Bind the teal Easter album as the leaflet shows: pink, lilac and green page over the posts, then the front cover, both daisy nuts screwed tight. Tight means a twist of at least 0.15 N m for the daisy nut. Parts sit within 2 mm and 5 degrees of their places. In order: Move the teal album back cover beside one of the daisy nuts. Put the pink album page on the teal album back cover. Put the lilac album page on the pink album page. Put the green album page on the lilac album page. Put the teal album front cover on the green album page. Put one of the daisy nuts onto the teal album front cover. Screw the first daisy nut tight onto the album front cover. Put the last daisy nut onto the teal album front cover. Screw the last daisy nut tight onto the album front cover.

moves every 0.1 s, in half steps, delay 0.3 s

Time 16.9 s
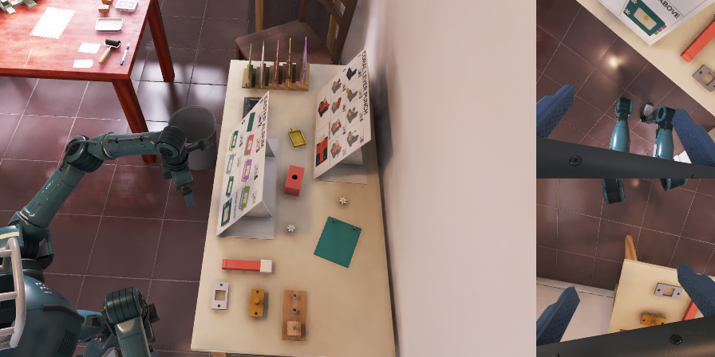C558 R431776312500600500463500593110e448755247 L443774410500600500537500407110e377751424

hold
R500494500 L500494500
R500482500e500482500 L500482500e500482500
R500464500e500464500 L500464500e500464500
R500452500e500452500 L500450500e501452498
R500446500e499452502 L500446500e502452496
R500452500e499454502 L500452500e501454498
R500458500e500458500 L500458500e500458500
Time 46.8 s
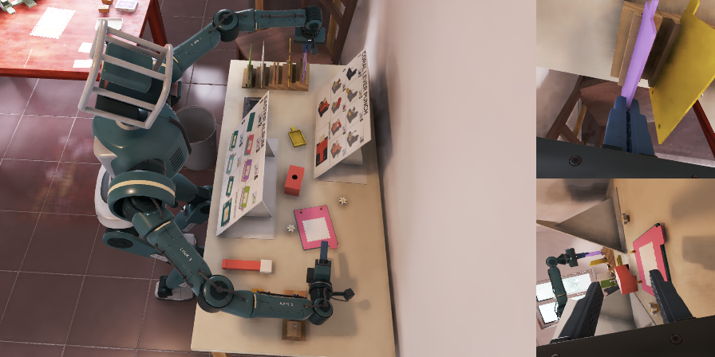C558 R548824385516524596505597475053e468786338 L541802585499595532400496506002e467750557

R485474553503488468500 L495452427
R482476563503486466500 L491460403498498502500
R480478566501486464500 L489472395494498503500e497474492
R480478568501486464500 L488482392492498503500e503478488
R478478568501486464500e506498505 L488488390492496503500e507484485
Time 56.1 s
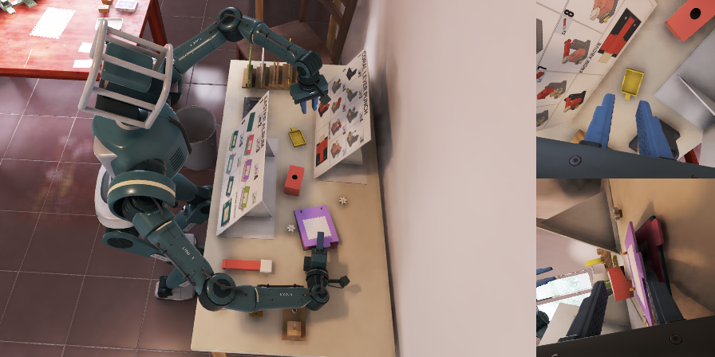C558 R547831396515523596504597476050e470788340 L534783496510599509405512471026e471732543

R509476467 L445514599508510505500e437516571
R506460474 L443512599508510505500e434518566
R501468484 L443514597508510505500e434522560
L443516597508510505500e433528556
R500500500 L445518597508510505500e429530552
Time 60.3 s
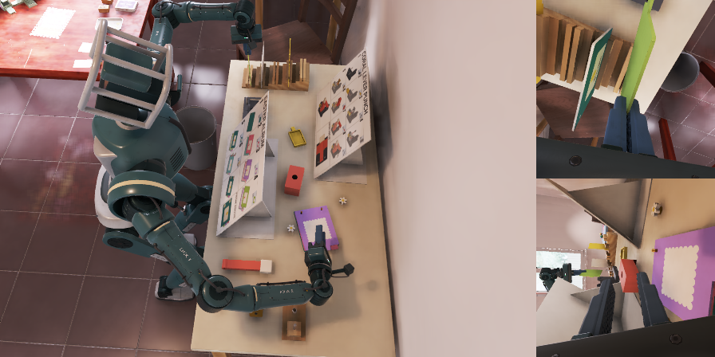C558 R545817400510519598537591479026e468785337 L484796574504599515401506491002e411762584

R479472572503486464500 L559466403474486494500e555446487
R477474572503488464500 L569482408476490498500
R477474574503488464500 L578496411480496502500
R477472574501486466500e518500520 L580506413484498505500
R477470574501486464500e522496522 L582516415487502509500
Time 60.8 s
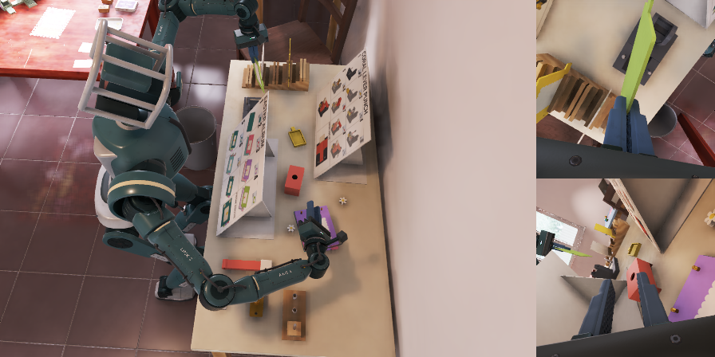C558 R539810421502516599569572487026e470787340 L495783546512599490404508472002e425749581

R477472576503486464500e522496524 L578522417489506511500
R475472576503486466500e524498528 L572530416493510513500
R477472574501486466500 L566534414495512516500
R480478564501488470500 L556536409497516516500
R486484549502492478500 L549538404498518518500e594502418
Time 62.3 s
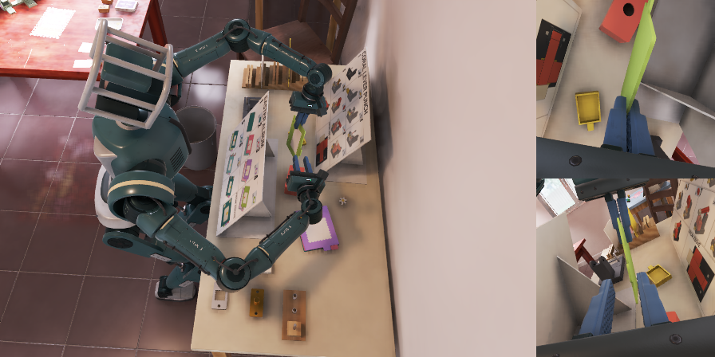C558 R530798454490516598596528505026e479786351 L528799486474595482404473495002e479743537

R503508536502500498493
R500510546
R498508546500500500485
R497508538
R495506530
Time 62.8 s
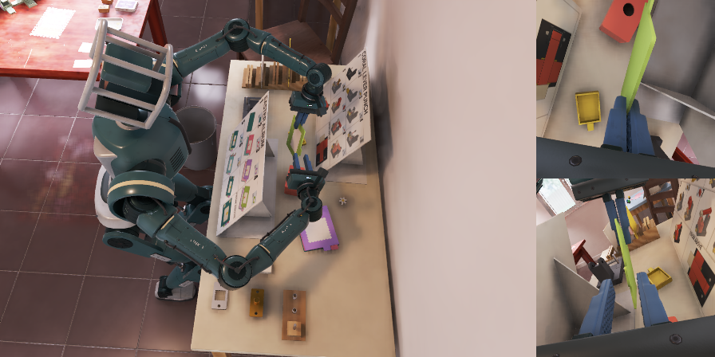C558 R531799457490515598596527505026e481787353 L528799486475595481404473494002e478743537

R497502516
hold
R500500500
R500500500500500500490
hold
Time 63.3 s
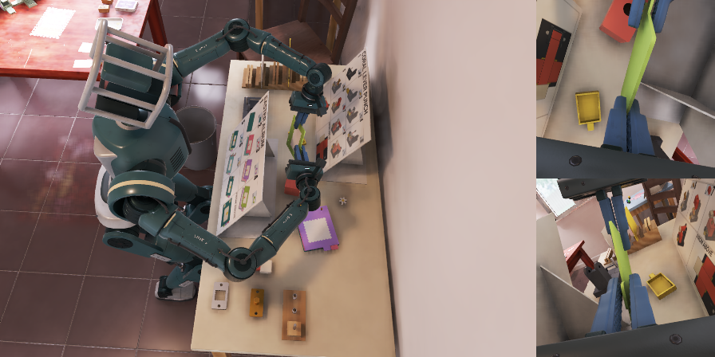C558 R530801466490515598596527505011e483789359 L528799486475595481404473494002e478743537

R500500500
hold
hold
hold
L500500500500500500524
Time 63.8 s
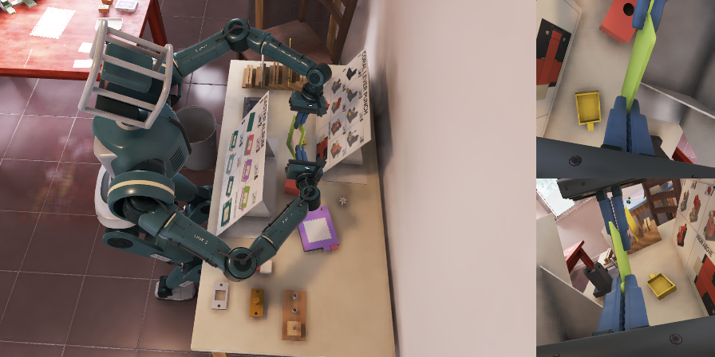C558 R530801466490515598596527505002e483789359 L528799486475595481404473494002e478743537

hold
hold
hold
hold
hold
R501498492500502504500 L504488500
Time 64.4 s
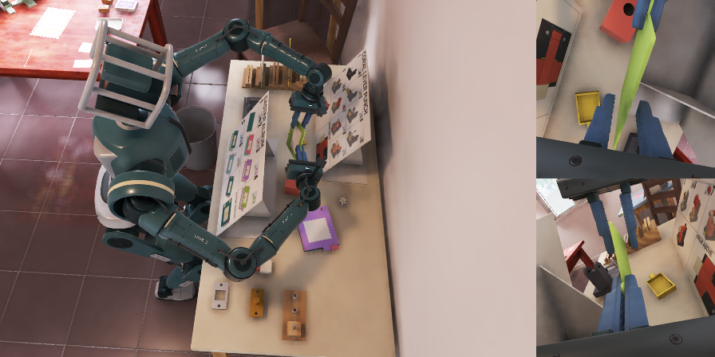C558 R530801466490516598596527505002e483789359 L528799486475595481404473494026e478743537

R502496480501504512500 L512466501502496498500
R505492464500508522500 L525454492507490491500
R511486449499510530500 L536458475514482483500
R514482437501512534500 L544466460516476479500
R514482431501512536500 L544468454516474477500
R519488427501512536500 L546466454516474475500e505464440
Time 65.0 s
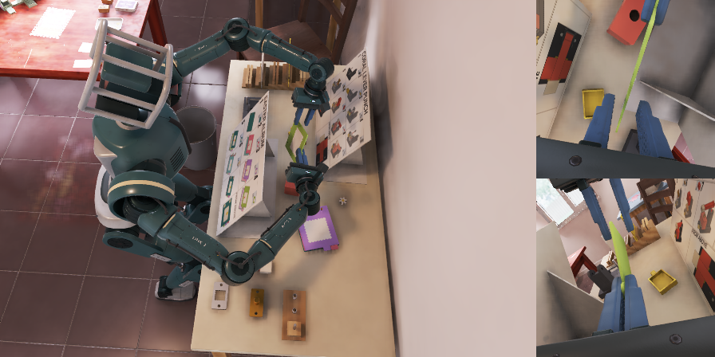C558 R531799459493514599591540500002e481787353 L533792484482597484403480486026e479739533

R521492424499512536500 L548462452518476476500
R521502418499512536500 L548462454516478479500
R524510414501512536500e473484463 L540466459512480483500
R524520412501512536500 L527478472509486489500
R524524410499512536500 L513490487
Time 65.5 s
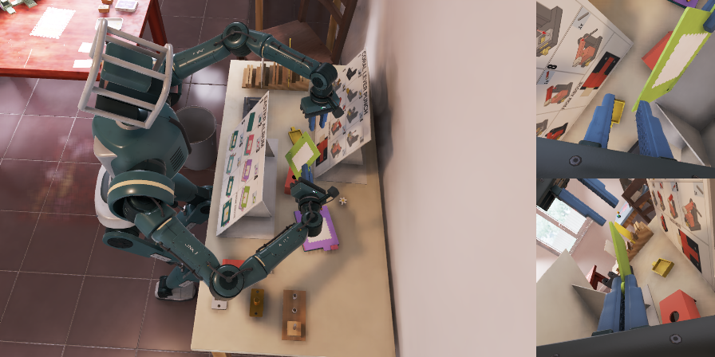C558 R535796440500512599573568491002e474783342 L545782472504600497407503464026e480732516

R524534408499512536500
R527544406499514536500
R526552408499514536500
R526560412497512536500
R523566422495512536500
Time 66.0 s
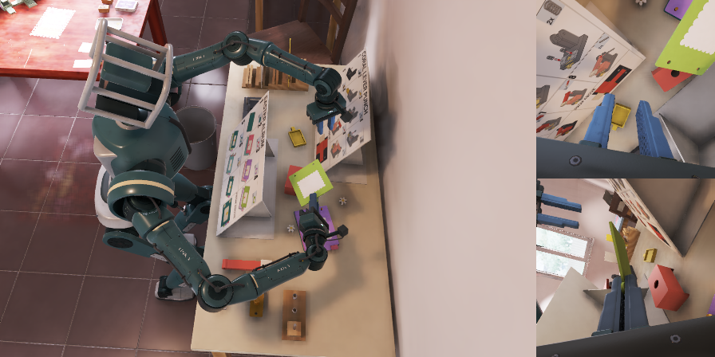C558 R541804415508513599545588485002e468782336 L548779468509600502410509458026e481732509

R520570432495514536500
R517564449495514532500
R511554469495512528500
R505534484496508518500
R503514494497504508500
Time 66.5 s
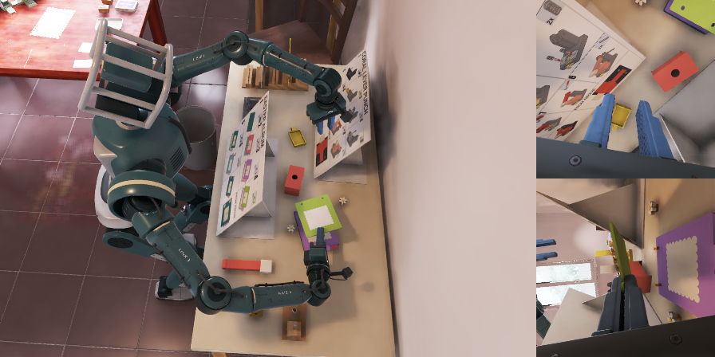C558 R546821395515519597513597479002e468785337 L548779468509600502410509458026e481732509

R500504500498500502500
hold
hold
R497502506 L500500500500500498500
R495506512500498500500
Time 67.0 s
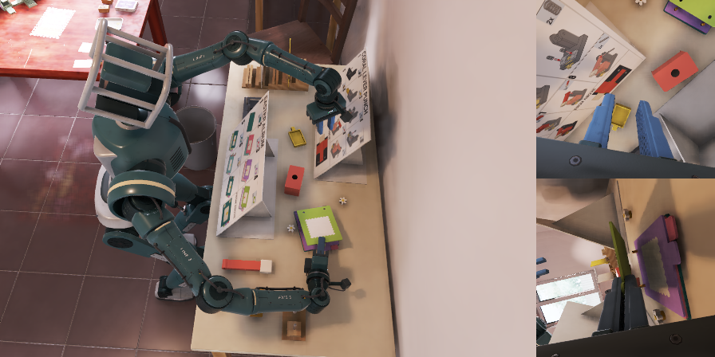C558 R547825393516523596504597476002e468786337 L548779468509600502410509458026e481732509

R495508516498498500500
R497508514
R497508508
R498508504
R500508502
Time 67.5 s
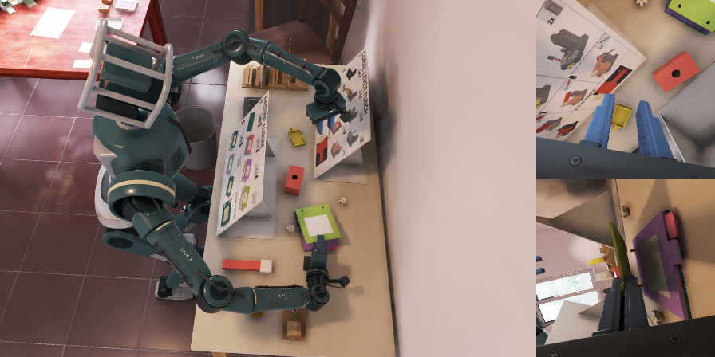C558 R546827396515524596505597475002e468787337 L549780468510599502410510458026e481731509

R500510500
R500512500
R500512498
hold
L500500500
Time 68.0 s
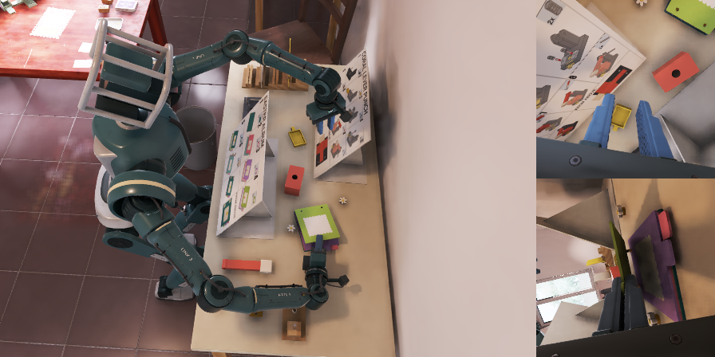C558 R546829397515523596505597476002e468788338 L548779468510599502410510458026e481731509

hold
hold
R500500500500498500512 L488504527502504502500
R502500498500498500529 L475508558506508505500
R502500498 L462512587508510505500e474480584
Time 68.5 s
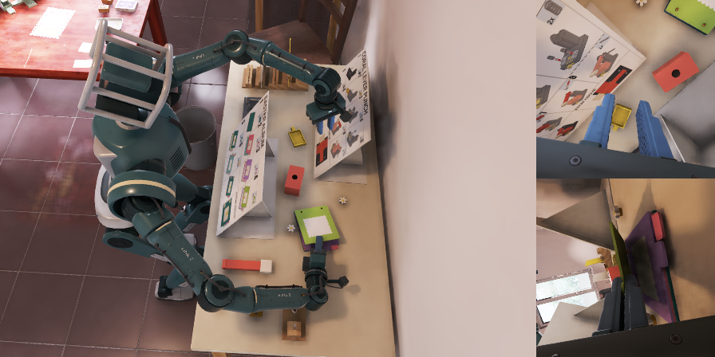C558 R546830397515524596505597475002e468788339 L548779468510599502410510458026e481731509

R500498496500500500529e502494498 L455516598508512505500e467480593
R501500492e502494498 L450516606508514505500e461486597
R503498488e502496500 L450518608509514507500e460494591
R506500478e502500502 L450518606509512507500e456498584
R509500469e504500504 L452518604510512505500e455502580
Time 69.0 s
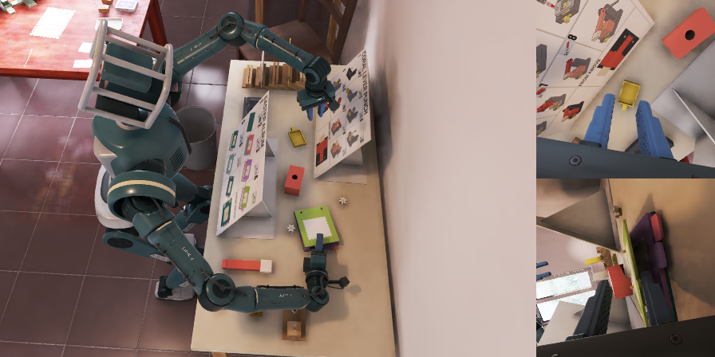C558 R546830396514524596505597476038e469788339 L540782487508600506406509467026e476728525

R509498465 L452518604510512505500e451506576
R509490463 L450518606509512507500e447508572
R507474466 L450518606507512507500e444512569
R507462472 L450518606508510505500e442516565
R503470484 L450516606508510505500e440518561
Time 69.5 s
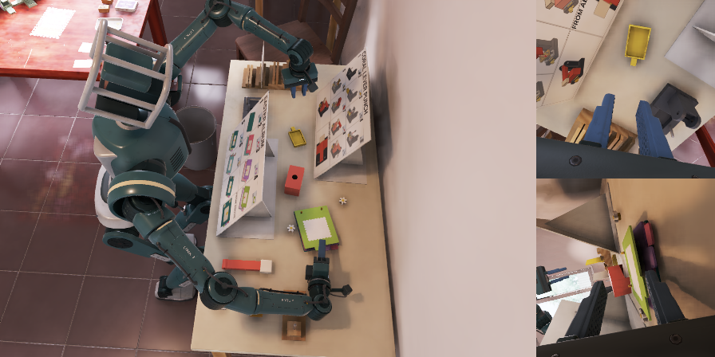C558 R547830389514524596505597476044e470788340 L528787515505599514403508479026e465728548

R501488494 L450516606508512505500e440532561
L450516604510512505500e440544559
L450514606510510505500e437542553
L450514606510510505500e436536544
L450514606508510505500e434534538
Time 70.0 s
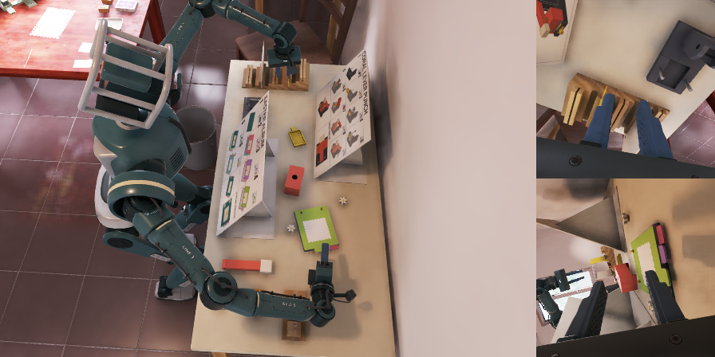C558 R548824384514524596505597475044e471785339 L516791543503598520401505490026e449733566

L450516606510512505500e434546536
L453516602510512505500e441552531
L460518587510510503500
L470518568510510503500
L485512537
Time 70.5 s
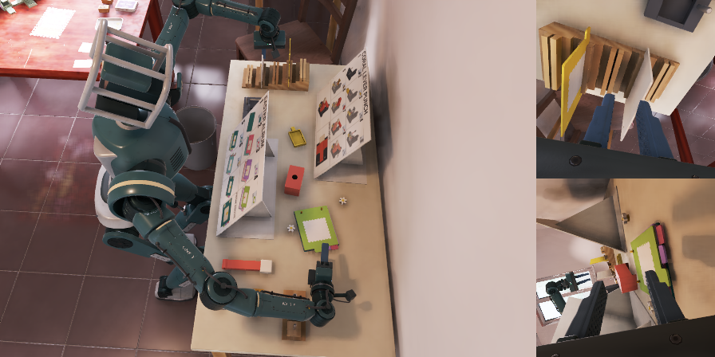C558 R548824384514524596505597476044e471785339 L502796574502596528400501501026e429747580

L495504514504502500500
hold
L500500498
L500504498
L500520500
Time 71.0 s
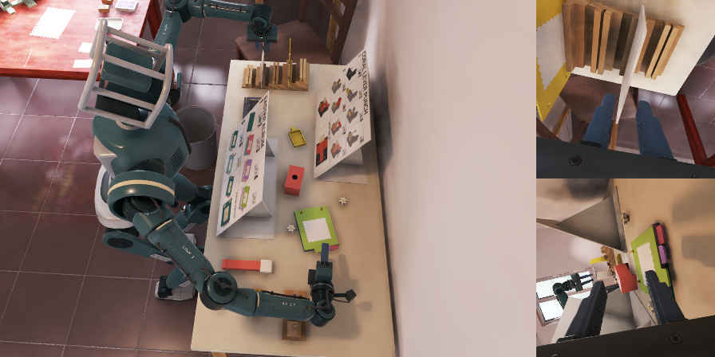C558 R548824384514524596505597476044e471785339 L499798583502595533400500506026e424752582

L498538502500500498493
L495548508
L497548512498500500490
L499542512
L501532510500500500500
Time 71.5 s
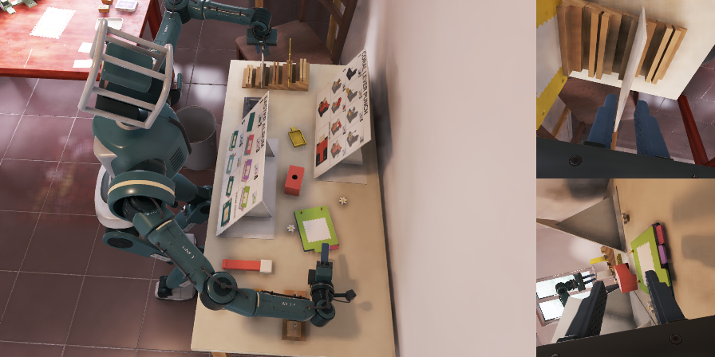C558 R548824384514524596505597475044e471785339 L498803583503594533400501506019e424753582

L499518506
L500506502
hold
L500500498500500500489
hold
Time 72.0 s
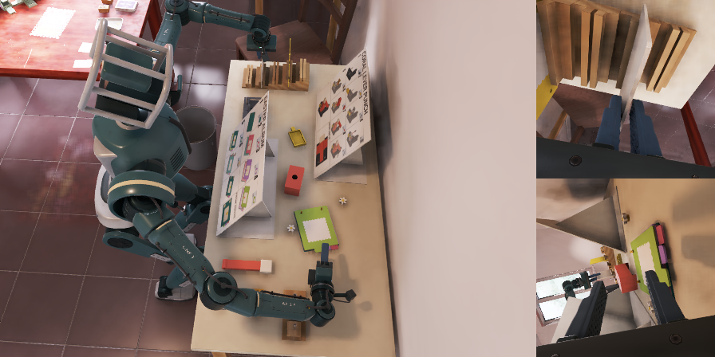C558 R548824384514524596505597475044e471785339 L498812586503595532400501506012e423755583

hold
hold
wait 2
R497490512501498490482 L500474498
R494478524502494482500 L503448492
R488474541502490474500 L518434461496496504500
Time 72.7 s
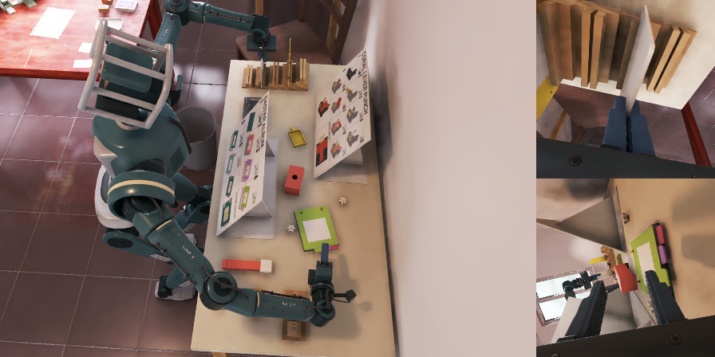C558 R548824384514524596505597475044e471785339 L498812586503595532400501506002e423756583

R485474553501486468500 L532438431490494505500
R480478562501486464500 L543448407487492507500
R480476566503486464500 L543460399487492507500
R480476568503486466500 L542470395487492507500
R479476572501486464500 L542476393485494507500
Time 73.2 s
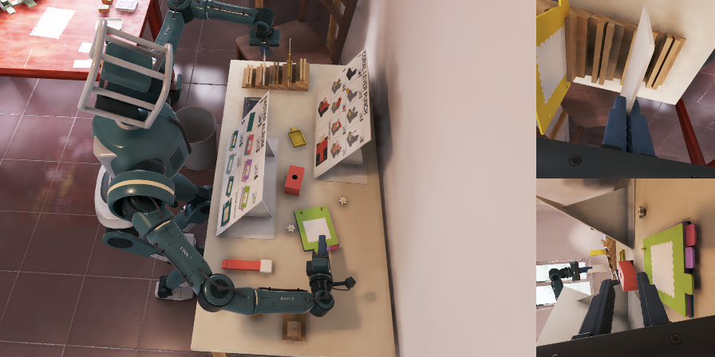C558 R546819392512521597523594477026e469784337 L501800578500596529400499504002e428751581

R477476572501486464500 L542482393485494509500e572468454
R477476572503486464500 L542488391485494509500e571472450
R477474572503488466500 L540496389485494509500e569482448
R477474574503488466500 L536502387483494509500e567492448
R477472576503486464500 L534508389483494509500e563496445
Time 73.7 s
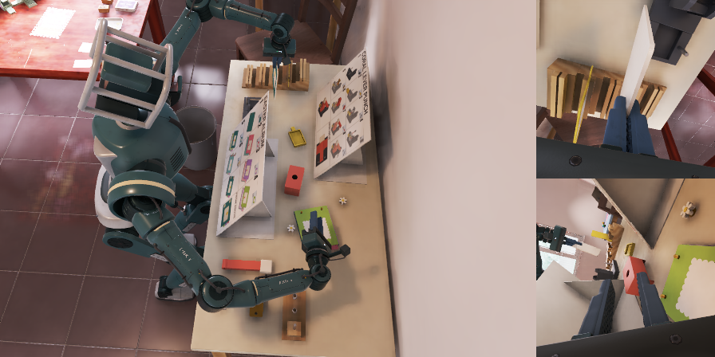C558 R541812412504517598558580484026e469785338 L513792548490598516400491497002e451740568

R477472576503486464500 L534514389483494509500e559504445
R477470576501486464500 L532518386481494508500e557510443
R477470576501486466500e522494524 L530520386479494508500e555516443
R477472576503486466500e524494528 L530520386479496506500e551520442
R477476574503488466500 L528518388479496506500e548520440
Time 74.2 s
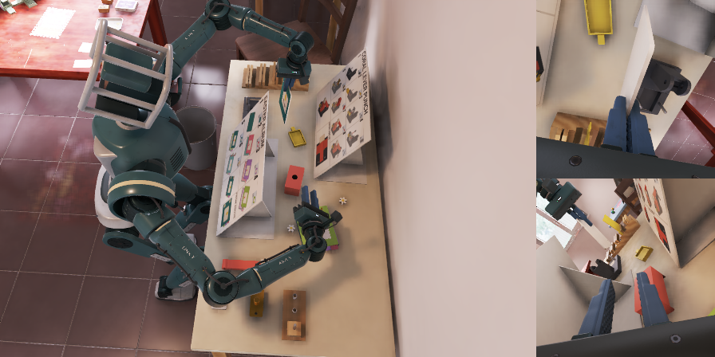C558 R536805432498515599582557493026e473786342 L521794518481598501402481493002e467740553

R480480562503490470500 L523516402481496506500
R486482547502492476500 L519510423484498505500
R492490527501494488500 L510506459
L503502486
R500500500498500500500
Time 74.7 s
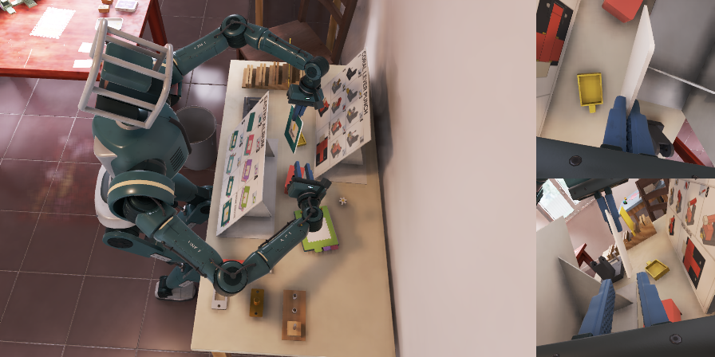C558 R531799450491515598594533503026e478786348 L527798492475596485404474493002e477744540

hold
R500500500500500500500
R500502502
R502504518
R505508537500500500493
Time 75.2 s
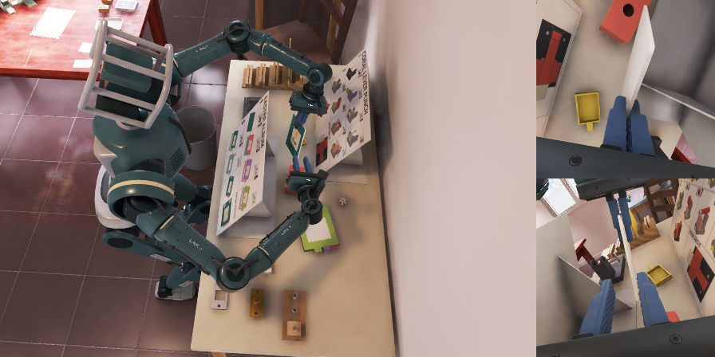C558 R530798453490516598596527505026e479785350 L528799486474595481404473494002e479745537

R502510548
R500510546500502500485
R496508540
R497506530
R499502516
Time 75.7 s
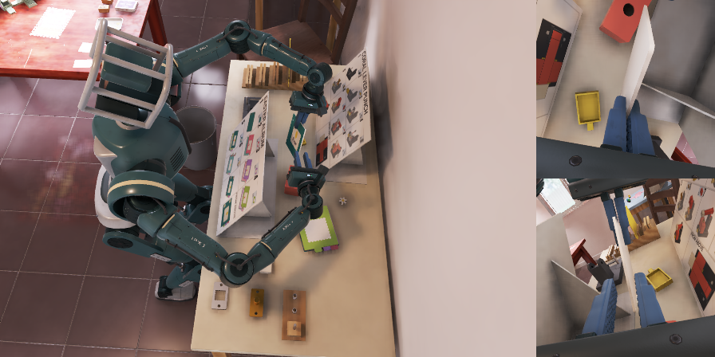C558 R531799460489516598596527506019e482787355 L528799486474595481404473494002e479745537

hold
hold
R500500500500500500489
hold
hold
hold
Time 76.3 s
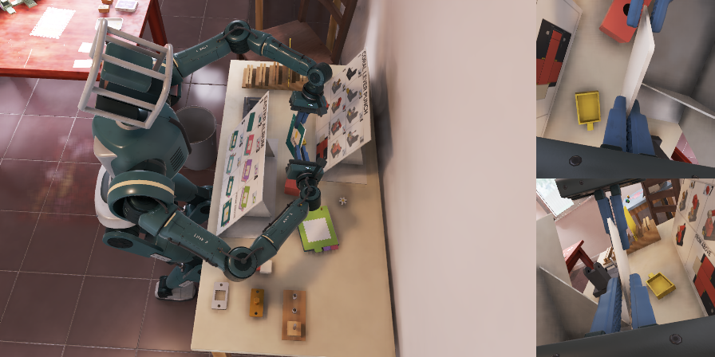C558 R531801466490516598596527505011e484788359 L528799486474595481404473494002e479745537

hold
R500500500
R500500500500500500500
hold
hold
L500500500500500500524
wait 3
